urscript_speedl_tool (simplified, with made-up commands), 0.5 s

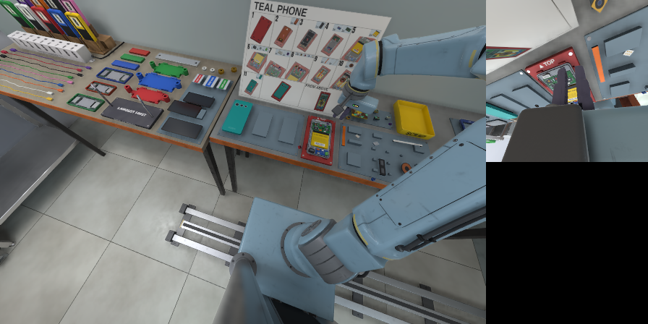R 338 434 417, -1 100 0, 86 1 -51, 12. Base. Camera 1309, 0 89 46, 100 0 0

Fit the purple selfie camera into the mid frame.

speedl(in_tool([0.136, 0.210, -0.002, -0.01, 0.00, 1.18]), a=5)
rq_move(213)
set_base([0.000, 0.000, 0.000])
